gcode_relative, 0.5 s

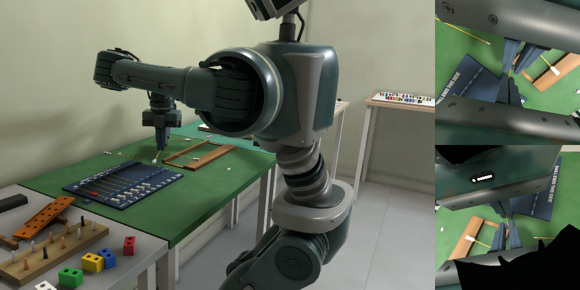R 463 -77 72, -35 62 -70, 87 49 0, 8. L 444 -42 68, -1 1 -100, -88 -48 0, 1. Base. Camera -275 868 446, 46 -83 -30, -87 -49 4

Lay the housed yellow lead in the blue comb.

T1 G91 G1 X-1.7 Y2.0 Z-0.1 A0.3 B0.4 C0.0 S0.0
T2 G91 G1 X1.4 Y-2.6 Z0.9 A-0.3 B-0.3 C0.0 S0.0
